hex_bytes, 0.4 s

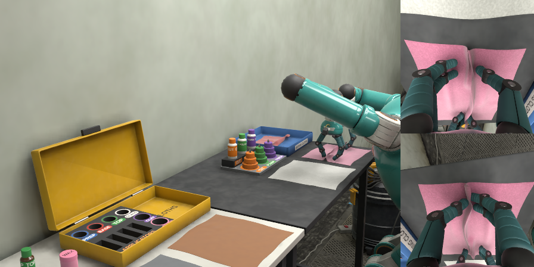R 608 580 2032, -2 100 1, 80 2 -60, 3, tips 0 -6 145, 12 11 146, -12 18 146. L 513 579 1890, -3 100 2, -80 -4 60, 32, tips 0 24 144, 12 -26 146, -12 -25 146. Base. Camera 597, -1 24 97, 100 3 0

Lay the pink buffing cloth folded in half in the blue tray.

800800800800800800F4A8008008008008008008008008007FB8307FC800800800CE38007CF7FC8008277F280082C7F2800800800
